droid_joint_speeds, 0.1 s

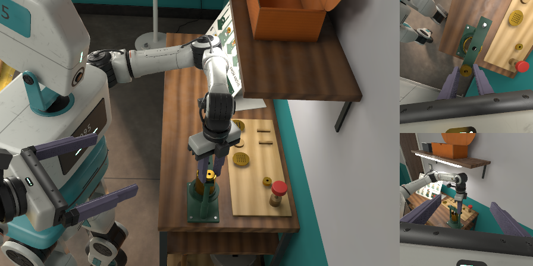R joints 72 55 4 122 -64 86 19, 330 -170 535, 46 85 -27, 87 -49 -7, 128. L joints 102 31 -83 97 -78 102 -148, 445 119 226, 0 0 -100, 60 80 0, 36. Torso joints 393. Base. Camera 624 -578 1154, -21 65 -73, 93 37 7

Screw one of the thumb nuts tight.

[-0.01, 0.00, 0.01, 0.00, 0.00, 0.00, 0.00, 0.00, 0.07, 0.00, -0.10, -0.01, 0.05, -0.07, 2.08, 0.72, 0.000, 0.000, 0.000, 0.00]
